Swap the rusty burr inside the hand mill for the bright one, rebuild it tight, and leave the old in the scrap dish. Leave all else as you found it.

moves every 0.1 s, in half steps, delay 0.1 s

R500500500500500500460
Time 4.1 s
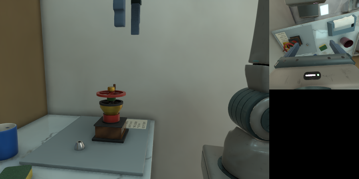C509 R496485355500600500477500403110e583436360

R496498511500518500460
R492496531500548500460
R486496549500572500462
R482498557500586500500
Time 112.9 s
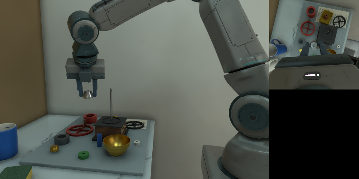C509 R462526404490587549598500519034e550442382

R570448580
R567474577
R549502555
R526520531
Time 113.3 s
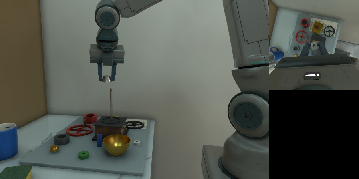C509 R474519418490587549598500519034e561439376

R509520511
R503510503
hold
hold
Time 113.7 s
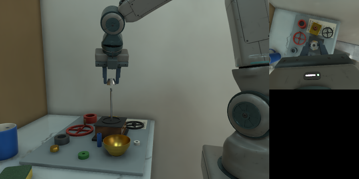C509 R477522420490587549598500519034e562438375

R500508500
R500516500
R500522500
R500522500
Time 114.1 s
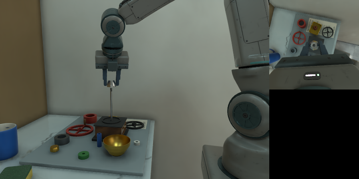C509 R476525420490587549598500519034e561439376

R500514500
hold
hold
hold
R500520500
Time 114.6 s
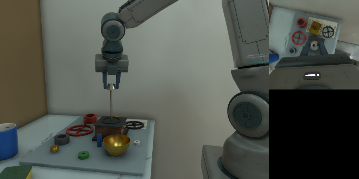C509 R477527420490587549598500519034e560439377

R500544500
R500568500
R500580500
R500586500e461522546
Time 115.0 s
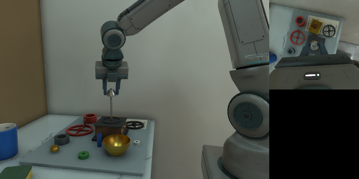C509 R477537420490587549598500519034e556441383

R500586500
R500574500
R500558500
R500538500
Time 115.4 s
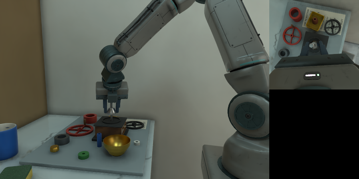C509 R476553420490587549598500519034e549445389

R500522500
R502510499
hold
hold
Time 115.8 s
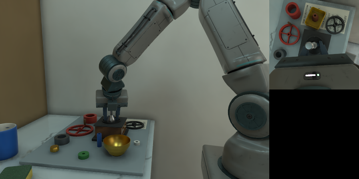C509 R476558420490587549598500519034e546447391

hold
R500502500502500499510
R500502500502500499508
hold
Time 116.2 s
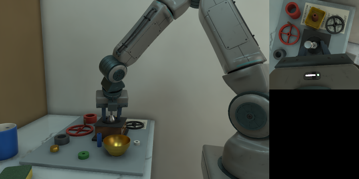C509 R476559420490586549598500519042e546447392

hold
R500484500
R500460500
R502428499
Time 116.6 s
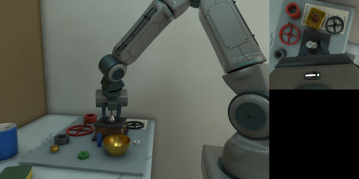C509 R476555420490586549598500519042e548445390

R502400499
R500380500
R500374500
R490388495500500500526
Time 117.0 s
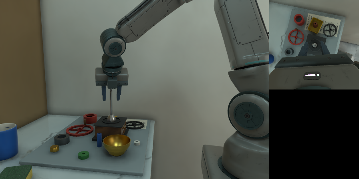C509 R477532420490586550598500519042e559439379

R471416488
R441454479e472512529
R409490467499500498500
R391518461
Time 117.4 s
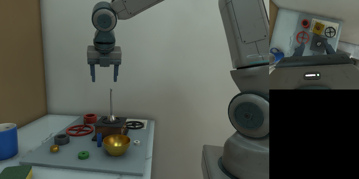C509 R465520416491587549598500519068e554441382

R387540457
R398558460
R411578466
R426596474
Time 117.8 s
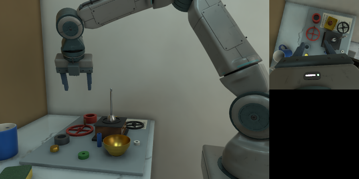C509 R444532407491587549598499519068e532453391

R442608478
R459616485e431558514
R474618491e442556515
R486606496e455548512
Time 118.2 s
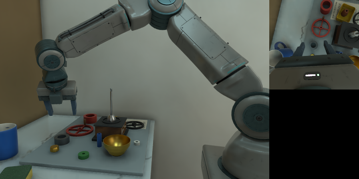C509 R435555404491587549598499519068e517465393

R495580497e468534506
R499548498e481520503
Re493508501
R502504499
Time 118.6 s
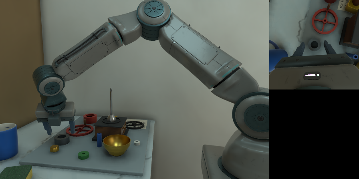C509 R434567403491587549598500520068e512470394

hold
hold
R500516503
R500532503
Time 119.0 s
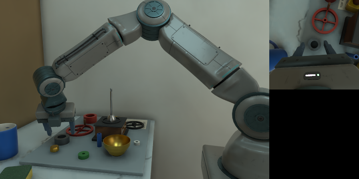C509 R434568403490587549598500520068e512471394

R500532500
R500518500
R502506499
hold
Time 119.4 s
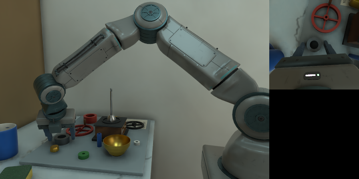C509 R434572404490587549598500520068e510473394

hold
R500500500500500500460
R500500500500500500460
R500500500500500500460
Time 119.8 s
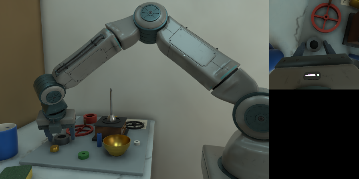C509 R434572403490587549598500520050e510473394

R500500500500500500490
R500500500500500500490
R500500500500500500490
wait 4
R500472500
R500442500
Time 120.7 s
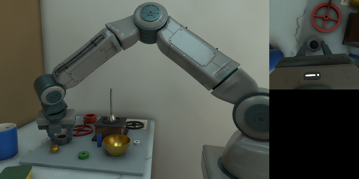C509 R434571403490587549598500520050e511472394

R500406500
R502386499e539458493
R500372500e542458494
R503370500
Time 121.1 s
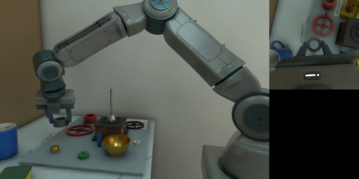C509 R434549403490587549598500520050e519464393

R508374504
R522382508
R555406522
R588436533
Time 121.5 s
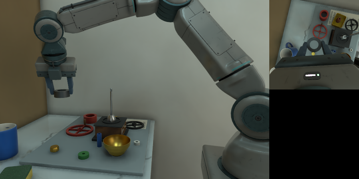C509 R439525405490587549598500520050e530454389

R611466542
R616486544
R616498544
R611500542
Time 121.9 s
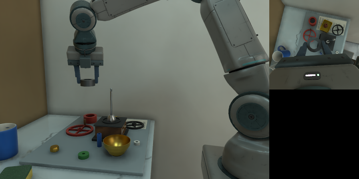C509 R462521414490587549598500520050e552442383

R591498533
R563498522
R530500511
hold
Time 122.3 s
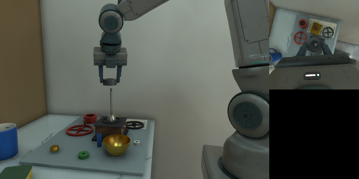C509 R477521420490587549598500520050e562438374

hold
R500498500
R500502500
R500524500
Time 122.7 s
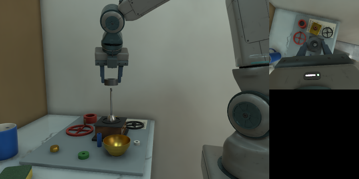C509 R477522420491587549598500519050e562438374

R500550500
R500574500e477512541
R500588500
R498596501
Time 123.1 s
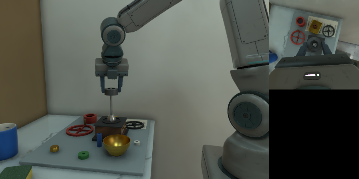C509 R477536420491587549598500519050e558440382

R500594500
R502582499
R500566500
R499548498
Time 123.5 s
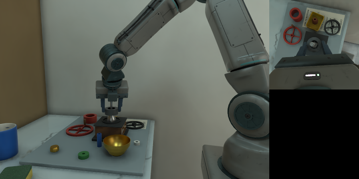C509 R477553420491587549598500519050e549445390

R499530498
R502514499
hold
hold
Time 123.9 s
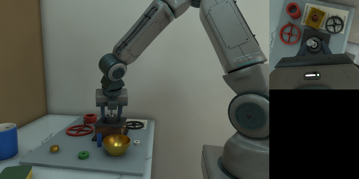C509 R477557420490587549598500520050e547446391

R501502502500500500513
hold
R500502500
hold
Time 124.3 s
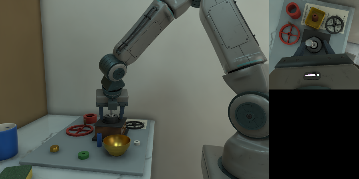C509 R477558420490587549598500520063e547446391

R500496500
R500474500
R500444500
R502412499
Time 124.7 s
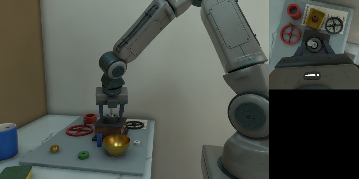C509 R476552420490587549598500520063e550444389

R503390500
R500380500
R497384503500500500518
R484414519
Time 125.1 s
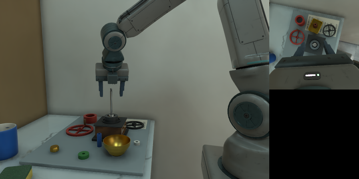C509 R476529420490586549598500520078e560439378

R470448541
R449482570e464524569
R433504588
R425526597500502500500
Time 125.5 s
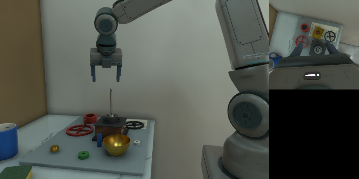C509 R467522432490587549598500519081e554443389

R425540595
R432558587
R439572580
R449592567
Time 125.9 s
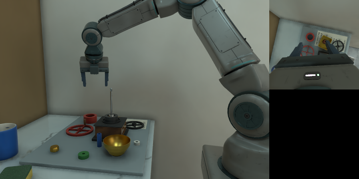C509 R452533450491587549598500519081e540456405

R457606552
R472614535
R481612521e460554534
R491594511
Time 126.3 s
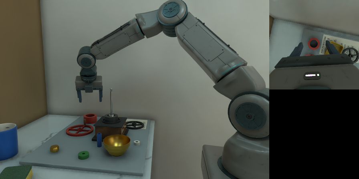C509 R446556459491587549598500519081e530468413

R495566504
R499532498
hold
R501500502
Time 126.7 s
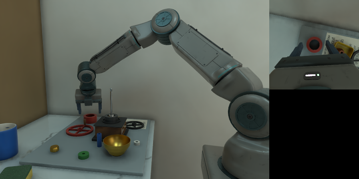C509 R445565459490587549598500519081e527472415

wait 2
R500500500
R500512500
R500536500
R500544500
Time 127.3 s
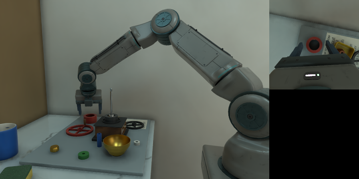C509 R445568459491587549598500519081e526473416

R499532498
R499512498
hold
R500500500
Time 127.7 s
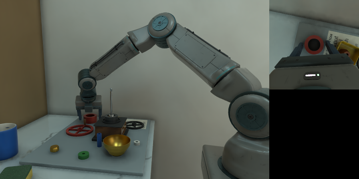C509 R445572459490587549598500519081e524475416

R502500499500500500460
R502500499500500500460
R500500500500500500460
R500500500500500500490
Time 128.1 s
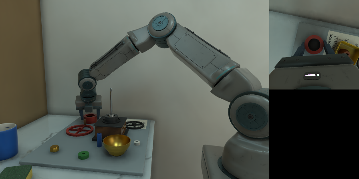C509 R445572459491587549598500519063e524475416

R500500500500500500490
R500500500500500500490
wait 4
R500472500
R500440500
R500400500
R502380499e535458486
